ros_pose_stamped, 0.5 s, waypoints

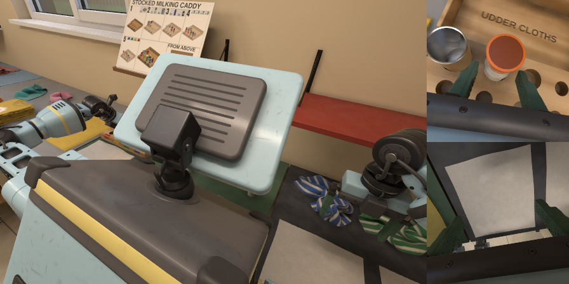R 373 -327 204, 0 0 -100, 0 -100 0, 110. L 511 609 84, 64 7 -76, 10 -99 -1, 58. Base. Camera -35 -173 607, 72 39 -57, 50 -86 5
right_pose: {position: {x: 0.3729, y: -0.3274, z: 0.2036}, orientation: {x: -1.000, y: 0.000, z: 0.000, w: 0.000}}
right_gripper: {position: 0.1100}
left_pose: {position: {x: 0.5107, y: 0.6092, z: 0.0843}, orientation: {x: -0.938, y: -0.047, z: -0.344, w: 0.021}}
left_gripper: {position: 0.0584}
base: {forward: 0.0000, left: 0.0000, turn_left: 0.000}

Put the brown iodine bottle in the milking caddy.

left_pose: {position: {x: 0.4698, y: 0.5531, z: 0.1295}, orientation: {x: -0.941, y: -0.033, z: -0.337, w: 0.013}}
left_gripper: {position: 0.0614}
